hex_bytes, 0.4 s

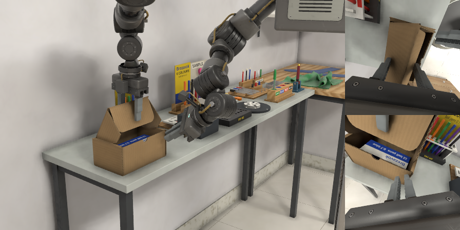R -10 454 1242, -71 58 39, 16 -41 90, 11. L -132 383 1238, -4 100 2, 78 4 -62, 56. Base. Camera 537, 0 30 95, 100 0 0

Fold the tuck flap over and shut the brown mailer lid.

7E07E685180A7F57F9E5A8048948A1A8E7FF80B7DD800800800
